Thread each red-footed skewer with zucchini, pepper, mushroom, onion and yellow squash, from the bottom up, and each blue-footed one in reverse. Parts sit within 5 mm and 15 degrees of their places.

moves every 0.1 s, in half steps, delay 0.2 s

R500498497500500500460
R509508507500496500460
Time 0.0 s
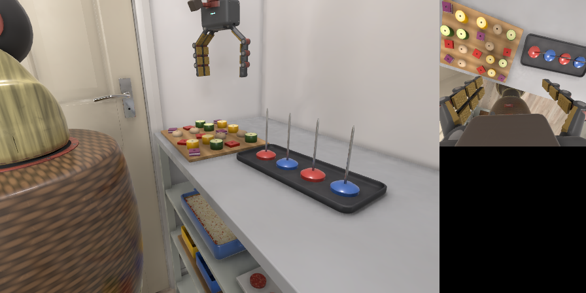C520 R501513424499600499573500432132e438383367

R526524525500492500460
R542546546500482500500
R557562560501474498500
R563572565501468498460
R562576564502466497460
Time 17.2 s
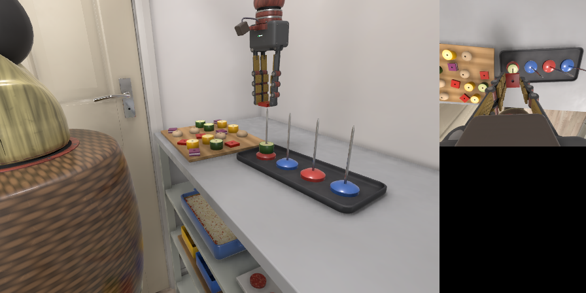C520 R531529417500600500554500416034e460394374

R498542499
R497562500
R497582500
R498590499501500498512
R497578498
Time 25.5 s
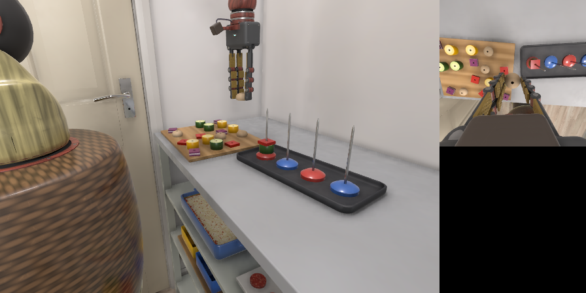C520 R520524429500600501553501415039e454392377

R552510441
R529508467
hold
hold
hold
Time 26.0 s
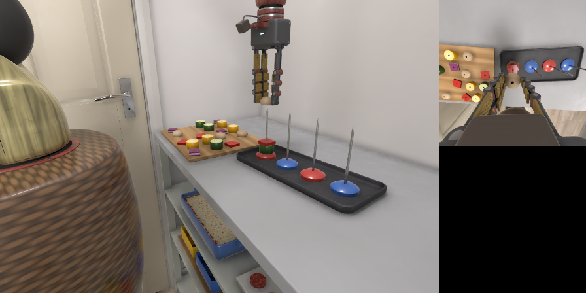C520 R531526417499600501553501415039e460393373

hold
hold
R498498499
hold
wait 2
R496506499
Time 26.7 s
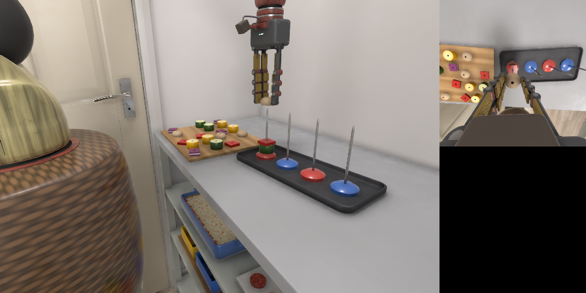C520 R531526417500600500553500415039e460393373

R496516499
R497522498
R500524500
R498538499
R498554499
R498574499
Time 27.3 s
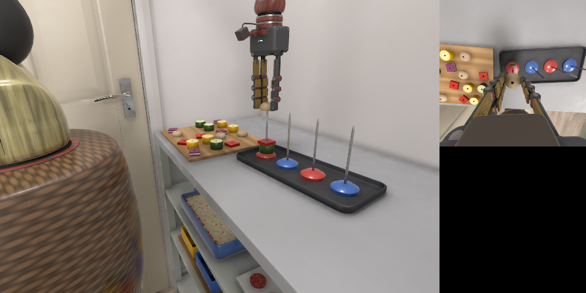C520 R531532417500600500553500415039e462396375

R498584499501500498512
R497574498
R498550499
R498522499
R497506498
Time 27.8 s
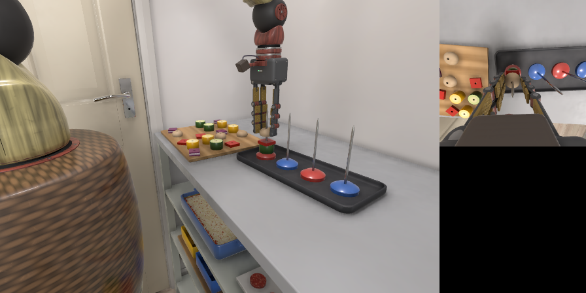C520 R531550417500600500553500415040e470404380

hold
hold
hold
hold
hold
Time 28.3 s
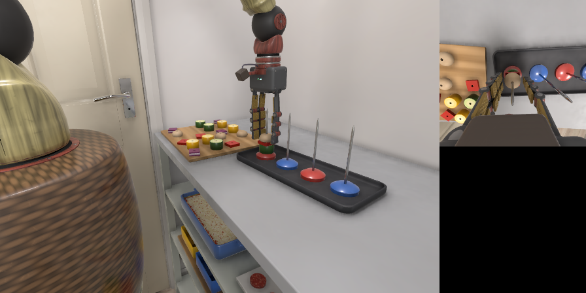C520 R531552417500600500553500415051e471404380

R498468499
R498436499
R498402499500500500500
R494388501500500500490
R482386514500504500500
R464398530499510502500
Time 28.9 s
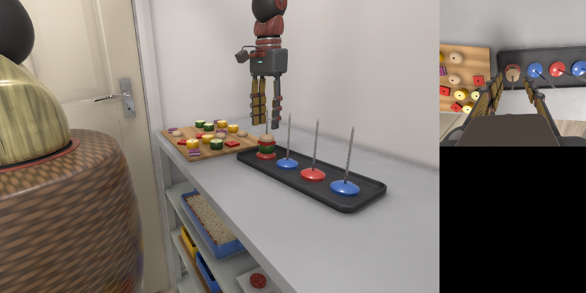C520 R531539417500600500553500416051e466399377

R438436550499516502500
R420476569499518502500
R408510578500518503500
R407522579502516501500
R408530575502516501500
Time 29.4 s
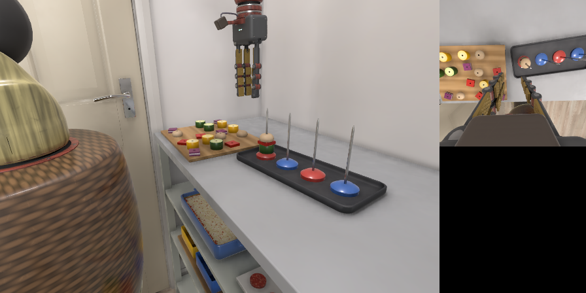C520 R516523431501600500543499410041e451391377

R409534573502518501500
R410534575502518501500
R410536575502518501500
R410536575503518502500
R412536573503518502500
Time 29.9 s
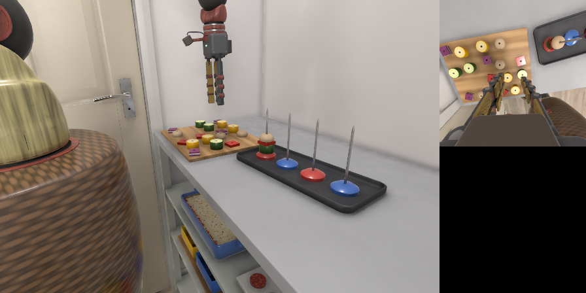C520 R493532450501600499528499404041e445393387

R412534573503518502500
R412534573502518501500
R412536573502518501500
R412538573502518501500
R413542571503516502500
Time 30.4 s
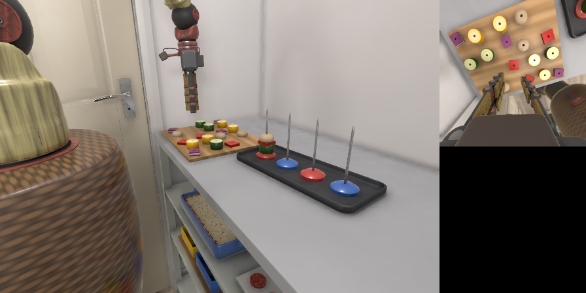C520 R471541469501600499513499401041e439399400

R418544568503516502500
R435546553
R455544538502506501500
R476528517
hold
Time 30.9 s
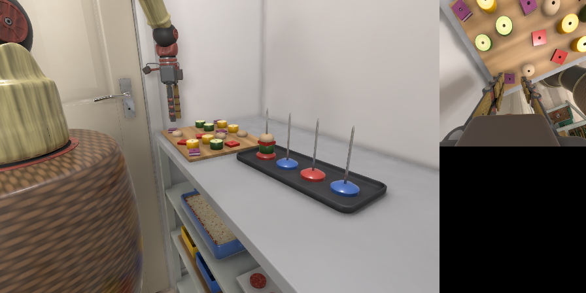C520 R454553485500600499502499400041e434408414

hold
hold
hold
hold
hold
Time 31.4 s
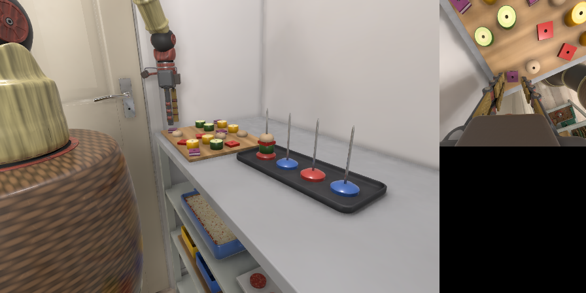C520 R453554485500600500502500400041e433409415

R502496497
hold
hold
hold
R498514496
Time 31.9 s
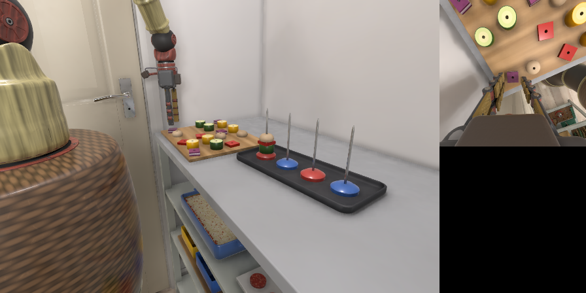C520 R453554485500600500502500400041e434409415

R497528498500498500487
R498538496
R500532500
R500520497
R500506497
hold
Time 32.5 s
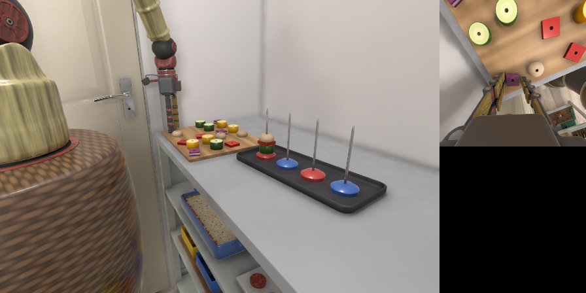C520 R453562486500600499503499400035e435413419

hold
R501498496500500500496
Re503498512
hold
R500498497
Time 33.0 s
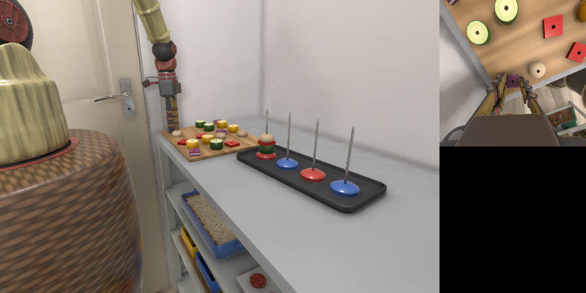C520 R453562486500600500503500400030e435413419

hold
hold
R500472497
R505444494
R525420479503498500500
R545418456500494500500
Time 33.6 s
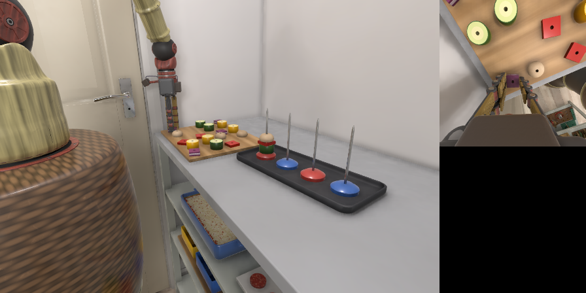C520 R453558486500600500503500400030e434410417

R566428440500488500500
R576442433498484499500
R581458429498482499500
R584462429498482499500
R584464426498482499500
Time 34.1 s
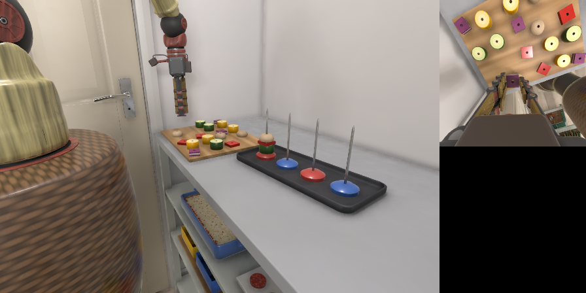C520 R468542471500600501513501401030e439399402

R585464425498482499500
R585464425498482499500
R585466425498480499500
R584466426498480499500
R585466425497482498500
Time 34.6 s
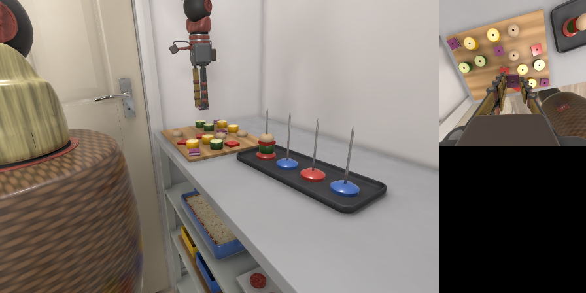C520 R487534455499600501527501404030e444394391

R585466425497482498500
R585468425498482499500
R588470424498480499500
R588476424500482497500
R588488424500482497500
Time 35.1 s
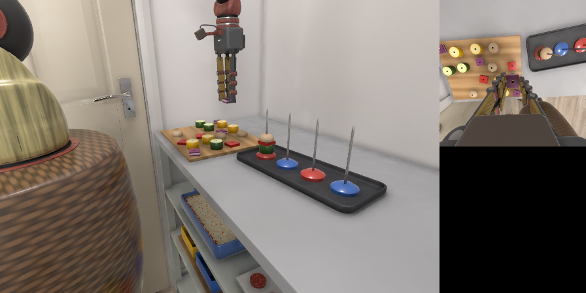C520 R511526435499600501544501410030e450391379

R584500426498484499500
R571508436
R556508452497494498500
R530506472
hold
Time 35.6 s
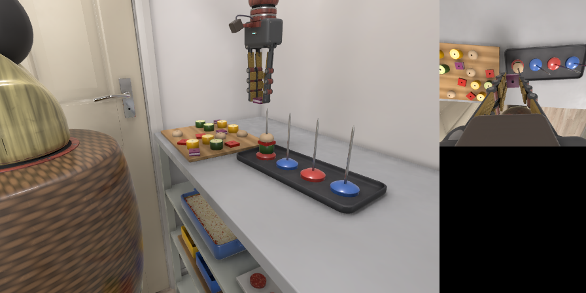C520 R530526418499600501553501415030e459393374

hold
hold
hold
hold
R498506499
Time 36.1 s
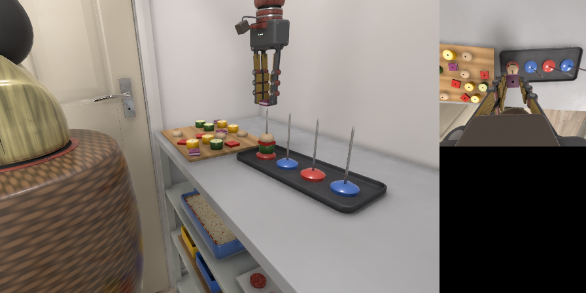C520 R531526417500600500554500416030e460393374

R498514499
R498518499
R500520500
R498528499
R497540498
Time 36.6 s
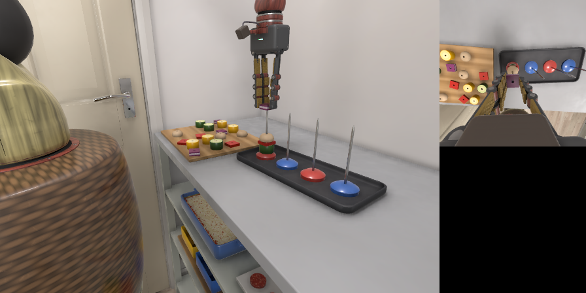C520 R531530417500600500554500416030e461395375

R498554499
R498566499501500498512
R498560499
R498542499
R498518499
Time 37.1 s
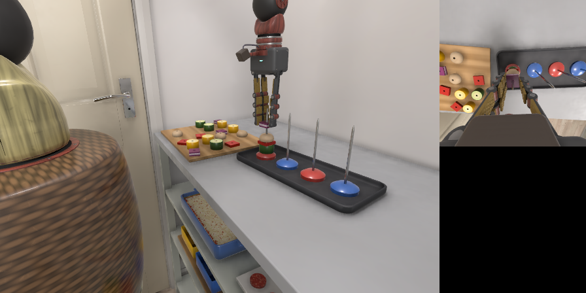C520 R531545417500600500554500416030e468401379

hold
hold
R498498499
hold
hold
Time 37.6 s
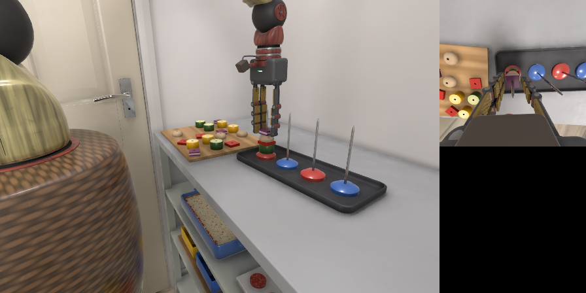C520 R531548417500600500554500416042e469402379

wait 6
R496466499
R496434499
R497398500
R495390506499500502507
R486410537
R473448570
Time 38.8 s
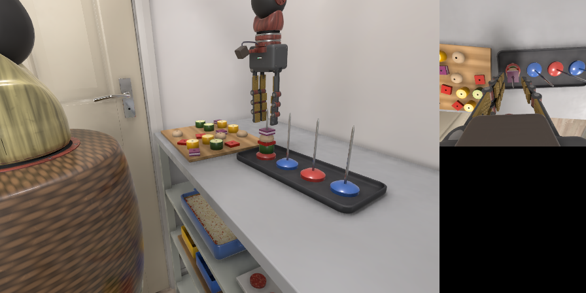C520 R531534417501600500554500416042e461395375

R462494597
R458520607
R454536609502500501500
R456536608
R455536605
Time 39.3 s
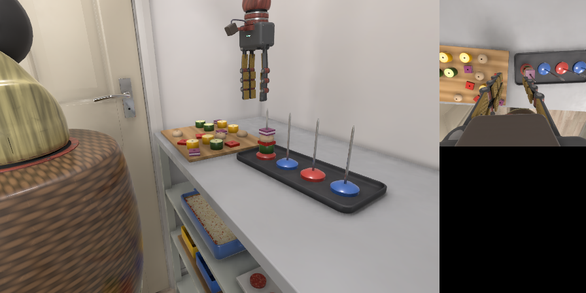C520 R523528438500600499554499416049e459397385

R457536606
R456538608
R457538609
R458538607
R458540605
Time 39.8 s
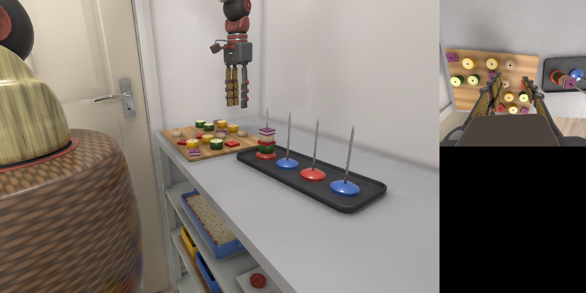C520 R513538465500600499554499416049e459406402

R458544602
R460546599
R469546578
R479544552
R490528525
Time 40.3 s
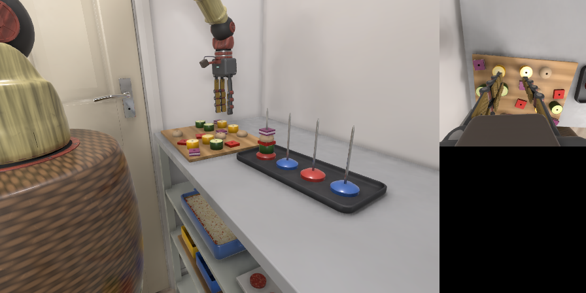C520 R503549492500600499554499416049e458420420

hold
hold
hold
hold
hold
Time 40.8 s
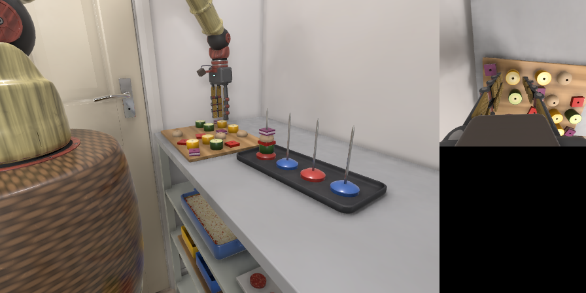C520 R501554497500600500554500416049e458423422

R500498497
R501498496
hold
hold
hold
